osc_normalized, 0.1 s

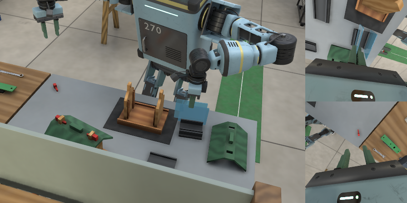R 463 -346 303, 1 1 -100, 91 -42 0, 40. L 387 311 177, 0 1 -100, -93 -37 -1, 2. Base. Camera 1330 632 1022, -67 -35 -65, -51 86 6

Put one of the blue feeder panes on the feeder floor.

[0.000, 0.000, 0.000, 0.000, 0.000, 0.000, 0.28, 0.029, -0.086, 0.155, 0.004, 0.005, -0.025, 1.00, 0.000, 0.000, 0.000]
